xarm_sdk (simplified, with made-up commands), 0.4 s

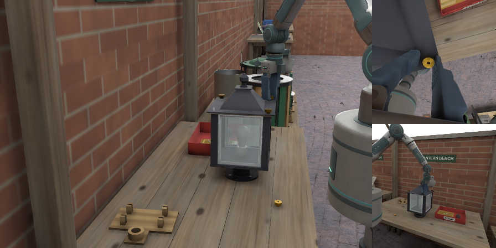R 418 -374 305, 1 0 -100, -41 -91 0, 32. Base. Camera 169 1271 684, 34 -90 -29, -94 -35 -1
arm.set_servo_cartesian([418.0, -373.8, 304.9, -179.9, -0.3, -24.3])
arm.set_gripper_position(306)
base.move(0.0, 0.0, 0.0)

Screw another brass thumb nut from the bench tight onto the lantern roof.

arm.set_servo_cartesian([429.3, -376.4, 304.7, -179.8, -0.1, 23.4])
base.move(0.0, 0.1, 0.0)
